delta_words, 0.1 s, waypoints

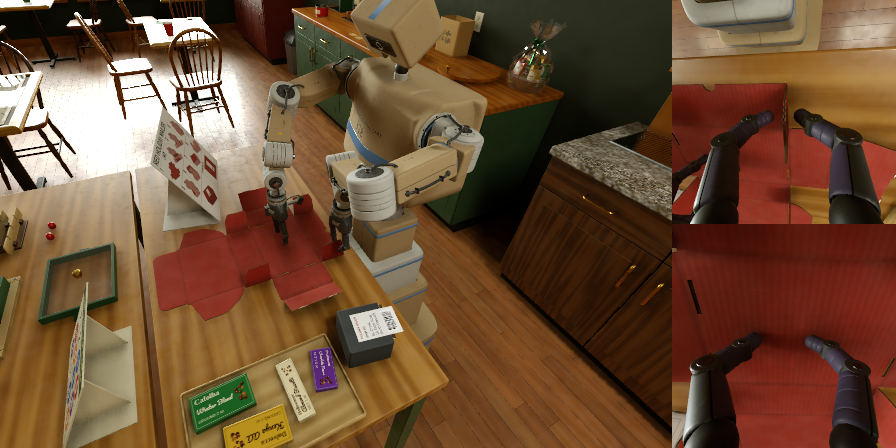R -167 807 856, 0 100 0, 43 0 -90, 49, tips 0 -33 145, 0 32 146. L 23 765 776, -6 99 11, 43 12 -89, 22, tips 0 19 146, 0 -19 147. Base. Camera 825, 1 66 75, 100 -2 0

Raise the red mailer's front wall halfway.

R down 8 away 1 tipaway 0 open 2t500500500i500501502 L up 1 tipaway 0 close 10t500495500i500505500 B500500500
